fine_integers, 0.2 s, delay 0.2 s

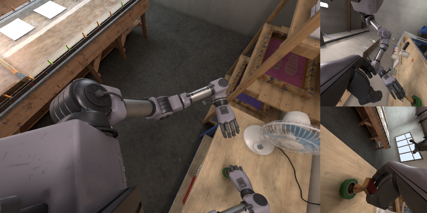R 576 -126 99, 53 10 -84, -21 98 -1, 27, tips 15 25 124, 22 66 126, 5 66 125, -12 59 122, -31 61 110. L 541 95 278, 19 -75 -64, 46 64 -61, 43, tips 15 -18 124, 23 -76 125, 5 -76 125, -13 -76 122, -34 -77 109. Base. Camera 177 57 921, 11 39 -91, 96 -28 0
57642,-12637,9887,-2734,25561,668,2672,1516,2451,12398,2216,6610,12575,500,6635,12515,-1187,5940,12178,-3102,6120,10973,54108,9511,27833,5124,25002,-10845,4318,1471,-1792,12412,2312,-7614,12537,500,-7607,12492,-1338,-7618,12182,-3425,-7653,10950,0,0,0

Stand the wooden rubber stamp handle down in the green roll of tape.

57600,-12731,9645,-2722,25573,671,1188,1711,4349,11897,2119,5330,12243,500,5967,12290,-1157,6022,12180,-3111,6114,10975,54096,9516,27849,5083,25027,-10879,4331,1465,-1717,12430,2306,-7576,12534,500,-7612,12488,-1303,-7576,12178,-3386,-7604,10952,0,-4,0
